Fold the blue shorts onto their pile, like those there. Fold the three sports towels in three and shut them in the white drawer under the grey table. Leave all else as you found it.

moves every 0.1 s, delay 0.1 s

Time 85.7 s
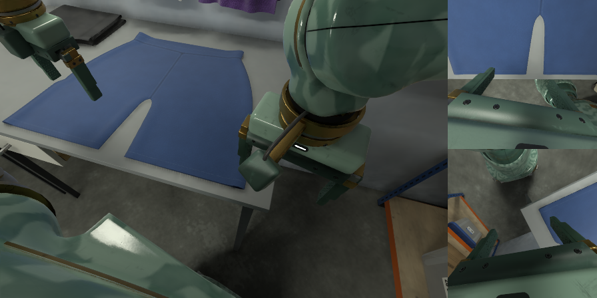C556 R519570286500600500413500550110e587503261 L427568335501600500587499450110e388484280 E530556

hold
E501490
E505465
E510431
E514400
E516384
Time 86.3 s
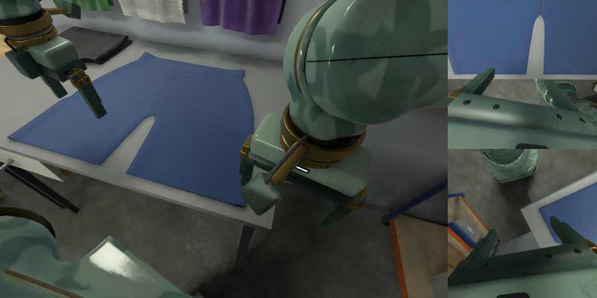C549 R520572283500600500414500551110e587504258 L428569334501600500586499449110e388486281 E531550

E515388
E512410
hold
hold
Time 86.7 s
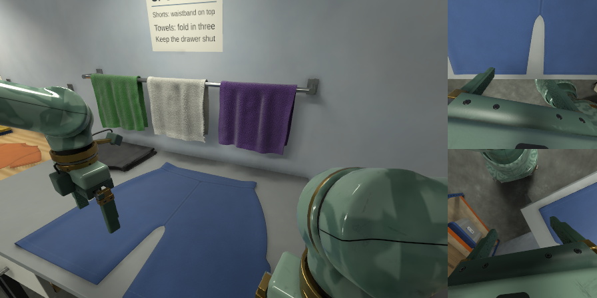C523 R524582277500600500418500557110e589514247 L435579334501600500582499443110e392495283 E534523

hold
hold
hold
hold
hold
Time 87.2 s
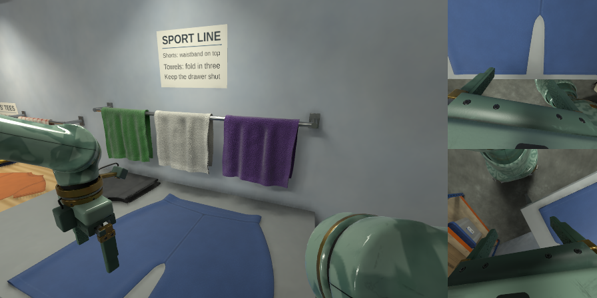C518 R524584276500600500418500558110e589516246 L436581334501600500582499442110e392497284 E535518

E504502
E523513
E555530
E589549
E615564
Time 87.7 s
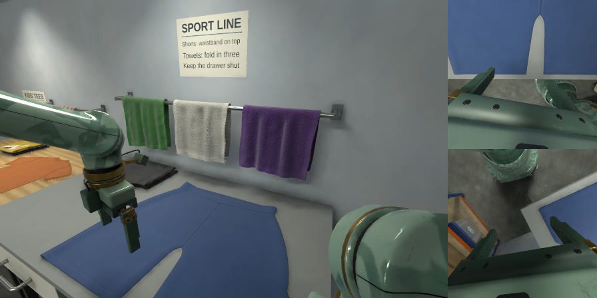C520 R528583275500600500423500564110e590515239 L445580339501600500577499436110e397496292 E539520

E625570
E617565
E590550
hold
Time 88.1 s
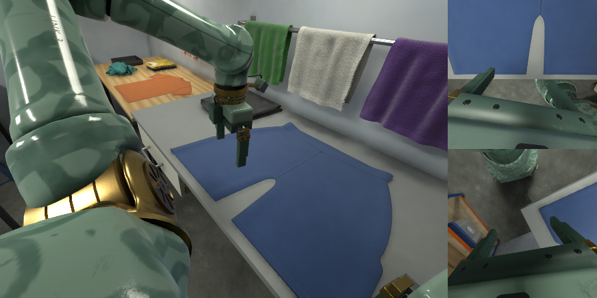C536 R547577257500600500462500592110e585509197 L503574353501600499538499408110e439490334 E567536

hold
hold
hold
hold
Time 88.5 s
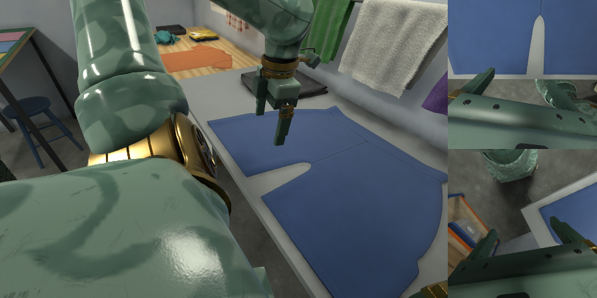C541 R551575249500600500479500598110e578507183 L526572351500600499520499402110e459488344 E578542

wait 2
E497500
E481499
E454498
E420496
E388494
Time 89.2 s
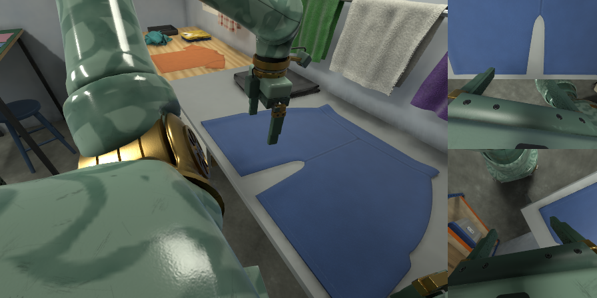C541 R550575252500600500473500596110e580507187 L518572353500600499526499404110e453488341 E574542

E363493
E348492
E344491
E351492
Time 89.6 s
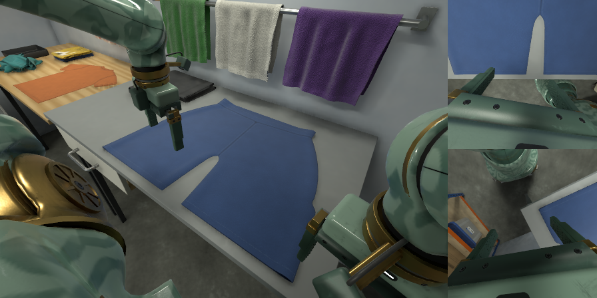C540 R532575274500600500429500571110e591508233 L456573347501600499570499429110e404489304 E545540

E371493
E399495
E435496
hold
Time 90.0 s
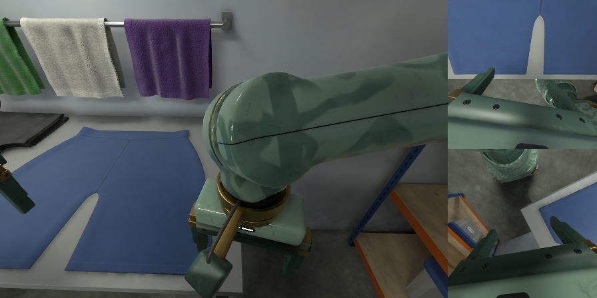C538 R503576285500600500402500521110e574508282 L399573304501600500598499479110e379490240 E512538

hold
hold
hold
hold
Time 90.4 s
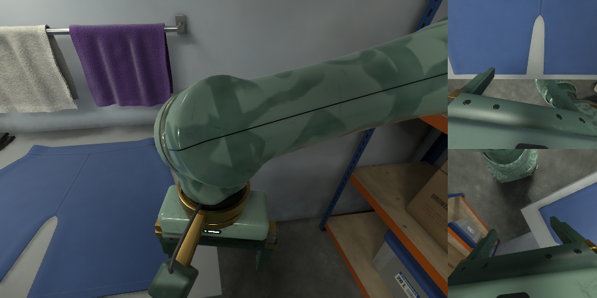C538 R496576285500600500400500509110e567508291 L391573291501600500600499491110e378490226 E505538

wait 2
B500504501
B501512503
L499500500 B501524506
B502535508
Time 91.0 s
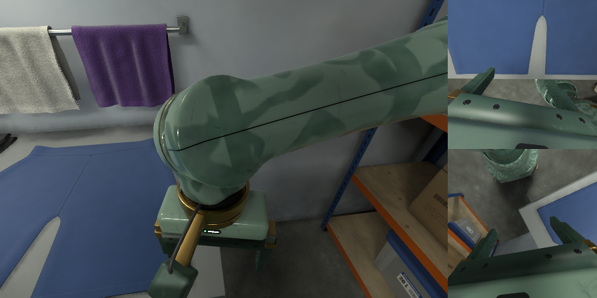C537 R496576285499600500400499509110e568508291 L391573291501600500600499491110e379490226 E505538

B502543510
R499499499 B503548511
B503551512
B503552512
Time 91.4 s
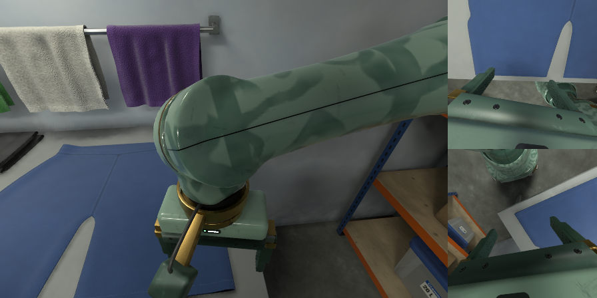C537 R496576285500600500400500509110e570509290 L391573292501600500600499491110e381490226 E505538

B502549512
B502543510
B501534508
B501525506
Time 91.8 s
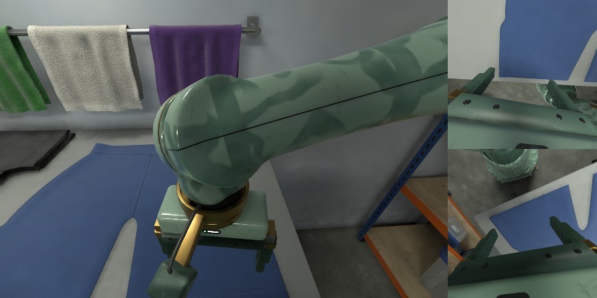C537 R496576285500600500400500509110e570508290 L391574292501600500600499491110e381490226 E505538

B501513504
hold
hold
hold
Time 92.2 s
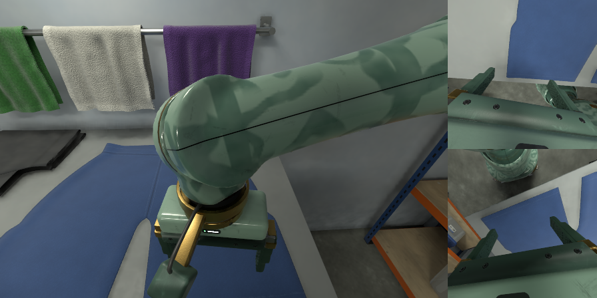C538 R496576285500600500400500509110e567508291 L391573292501600500600499491110e378490226 E505538

L499500499
hold
hold
hold
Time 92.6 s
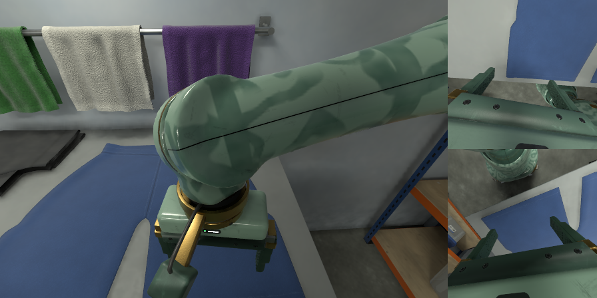C538 R496576285500600500400500509110e568508291 L391574291501600500600499491110e378490226 E505538

Le494508498
Le484521495
Le478531494
Le478534495
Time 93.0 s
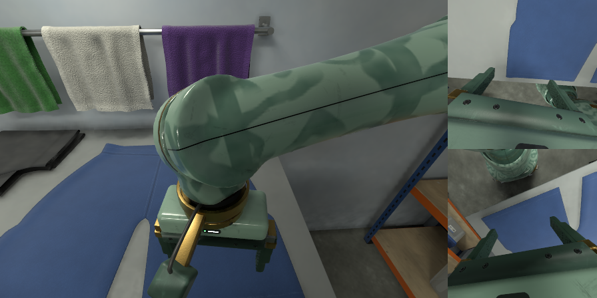C538 R496576285500600500400500509110e567508291 L391573291501600500600499490110e375494225 E505538

Le481535497
Le483534499
Le485533501
L500500499e487532502
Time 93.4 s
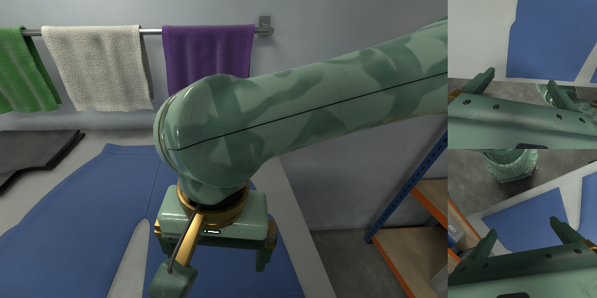C538 R496576285500600500400500509110e567508291 L391573291501600500600499490110e367508223 E505538

Le489531503
Le491529504
Le493526504
R502501500500500500460 L508502507501499500460e494523513
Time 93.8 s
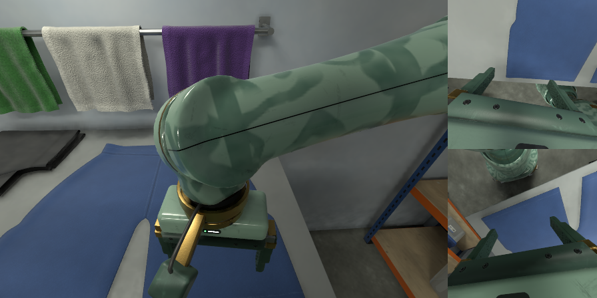C538 R496576285500600500400500509110e567508291 L391573291501600500600499490110e362521224 E505538

R506502500500499500460 L520504520503499500460e495523529
R510504500500499500460 L530506529505500500460
R512505501500499500475 L534507533505500500475
R511505500500499500500 L534506533506500500500
